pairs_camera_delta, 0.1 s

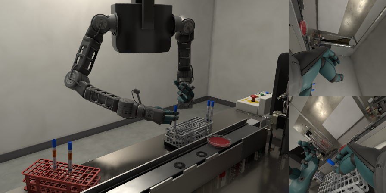R 134 80 1149, 87 9 48, 44 26 -86, 10, tips 16 34 125, 24 59 126, 7 60 125, -10 40 66. L 155 -56 1151, -58 -59 -56, -42 -37 83, 37, tips 15 -21 124, 24 -72 125, 6 -73 125, -10 -40 65. Base. Camera 1398, 1 -96 -28

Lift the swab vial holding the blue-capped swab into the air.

R: position x=+0 y=+0 z=+0 rotation rx=+0.0 ry=-0.1 rz=+0.0 grip=-4 thumb thumb_x=-1 thumb_y=+0 thumb_z=+0 index index_x=-1 index_y=+0 index_z=+0 middle middle_x=+0 middle_y=-4 middle_z=+0 ring ring_x=+0 ring_y=+0 ring_z=+0 | L: position x=+3 y=-13 z=+2 rotation rx=-3.7 ry=-0.4 rz=+8.5 grip=+2 thumb thumb_x=+0 thumb_y=+2 thumb_z=+0 index index_x=+1 index_y=-1 index_z=+0 middle middle_x=+0 middle_y=+0 middle_z=+0 ring ring_x=+0 ring_y=+0 ring_z=+1 | base forward=+0 left=+0 turn_left=+0.0
